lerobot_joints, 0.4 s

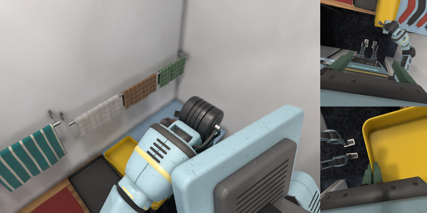R joints 59 29 -58 106 55 -91 147, 419 -99 33, -1 20 -98, 100 5 0, 3. L joints 156 6 -78 80 -44 110 -92, 298 -21 586, 0 0 -100, 0 -100 0, 110. Torso joints 463. Base. Camera 156 241 1099, 51 -50 -70, -69 -73 2
{"right_j1.pos": 58.6, "right_j2.pos": 29.4, "right_j3.pos": -58.3, "right_j4.pos": 105.7, "right_j5.pos": 55.3, "right_j6.pos": -91.4, "right_j7.pos": 147.2, "right_grip.pos": 3, "left_j1.pos": 156.5, "left_j2.pos": 6.4, "left_j3.pos": -78.3, "left_j4.pos": 80.4, "left_j5.pos": -43.6, "left_j6.pos": 109.6, "left_j7.pos": -92.4, "left_grip.pos": 100, "t1.pos": 462.8, "forward.pos": 0.0, "left.pos": 0.0, "turn_left.pos": 0.0}

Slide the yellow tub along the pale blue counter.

{"right_j1.pos": 60.4, "right_j2.pos": 29.1, "right_j3.pos": -57.0, "right_j4.pos": 100.8, "right_j5.pos": 57.1, "right_j6.pos": -91.0, "right_j7.pos": 142.9, "right_grip.pos": 2, "left_j1.pos": 156.5, "left_j2.pos": 6.4, "left_j3.pos": -78.3, "left_j4.pos": 80.4, "left_j5.pos": -43.6, "left_j6.pos": 109.6, "left_j7.pos": -92.3, "left_grip.pos": 100, "t1.pos": 462.8, "forward.pos": 0.0, "left.pos": 0.0, "turn_left.pos": 0.0}
